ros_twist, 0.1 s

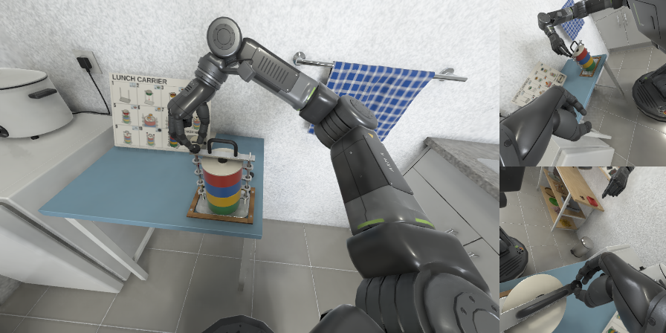R 508 -124 1039, 0 0 -100, -9 100 0, 12, tips 15 33 124, 24 60 125, 6 61 125, -10 40 66, -21 39 59. L 394 338 1102, 0 -1 -100, -25 97 -1, 5, tips 15 -32 124, 15 -62 126, 6 -43 74, -10 -40 66, -22 -39 59. Base. Head -31 35. Camera 145 -45 1281, 61 -43 -67, -52 -85 8

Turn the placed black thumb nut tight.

right_twist: {linear: {x: -0.011, y: -0.001, z: -0.024}, angular: {x: 0.01, y: 0.03, z: -1.25}}
right_gripper: {position: 0.013}
right_thumb: {thumb_x: 0.000, thumb_y: 0.000, thumb_z: 0.000}
right_index: {index_x: 0.000, index_y: 0.000, index_z: 0.000}
right_middle: {middle_x: 0.000, middle_y: 0.000, middle_z: 0.000}
right_ring: {ring_x: 0.000, ring_y: 0.000, ring_z: 0.000}
right_little: {little_x: 0.000, little_y: 0.000, little_z: 0.000}
left_twist: {linear: {x: -0.003, y: 0.000, z: 0.001}, angular: {x: 0.00, y: 0.00, z: 0.00}}
left_gripper: {position: 0.006}
left_thumb: {thumb_x: 0.000, thumb_y: 0.000, thumb_z: 0.000}
left_index: {index_x: 0.000, index_y: 0.000, index_z: 0.000}
left_middle: {middle_x: 0.000, middle_y: 0.000, middle_z: 0.000}
left_ring: {ring_x: 0.000, ring_y: 0.000, ring_z: 0.000}
left_little: {little_x: 0.000, little_y: 0.000, little_z: 0.000}
cmd_vel: {linear: {x: 0.000, y: 0.000}, angular: {z: 0.00}}
head: {pan: 0.00, tilt: 0.00}
